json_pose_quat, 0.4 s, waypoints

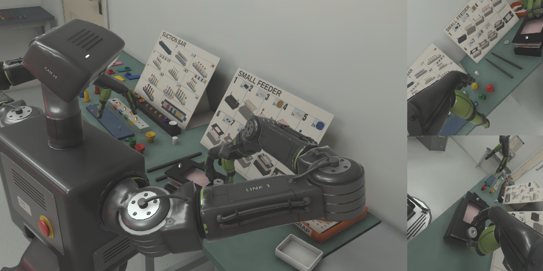R 397 -87 910, 0 0 -100, 9 100 0, 34, tips 15 22 124, 23 71 125, 6 71 125, -10 41 66, -21 39 60. L 380 329 966, 0 0 -100, -90 43 0, 96, tips 15 9 124, 21 -103 125, 4 -102 125, -12 -103 122, -28 -102 104. Base. Camera -315 -624 1563, 66 56 -50, 67 -74 5
{"right": {"position": [0.397, -0.087, 0.910], "rotation": [0.001, 0.043, 0.999, 0.001], "gripper": 0.034, "thumb": [0.015, 0.022, 0.124], "index": [0.023, 0.071, 0.125], "middle": [0.006, 0.071, 0.125], "ring": [-0.010, 0.041, 0.066], "little": [-0.021, 0.039, 0.060]}, "left": {"position": [0.380, 0.329, 0.966], "rotation": [0.001, -0.535, 0.845, 0.002], "gripper": 0.096, "thumb": [0.015, 0.009, 0.124], "index": [0.021, -0.103, 0.125], "middle": [0.004, -0.102, 0.125], "ring": [-0.012, -0.103, 0.122], "little": [-0.028, -0.102, 0.104]}, "base": [0.000, 0.000, 0.000]}

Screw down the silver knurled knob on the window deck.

{"right": {"position": [0.398, -0.087, 0.909], "rotation": [0.003, -0.358, 0.934, 0.001], "gripper": 0.035, "middle": [0.006, 0.071, 0.126], "ring": [-0.010, 0.041, 0.067]}, "left": {"position": [0.380, 0.329, 0.967], "rotation": [0.001, -0.536, 0.844, -0.001], "index": [0.022, -0.102, 0.125], "ring": [-0.013, -0.104, 0.121], "little": [-0.028, -0.103, 0.104]}, "base": [0.000, 0.000, 0.001]}
